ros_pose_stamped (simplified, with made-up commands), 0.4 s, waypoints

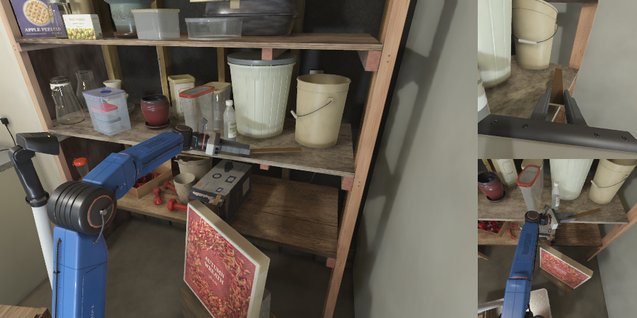R 696 627 1070, 97 12 -21, 12 -99 1, 32. Camera 773 -390 1567, -10 88 -47, 99 10 -1
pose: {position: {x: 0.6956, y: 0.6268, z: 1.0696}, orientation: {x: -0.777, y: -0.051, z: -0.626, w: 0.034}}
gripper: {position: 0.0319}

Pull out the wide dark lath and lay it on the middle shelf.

pose: {position: {x: 0.7111, y: 0.6504, z: 1.0676}, orientation: {x: -0.775, y: -0.052, z: -0.629, w: 0.037}}
gripper: {position: 0.0220}
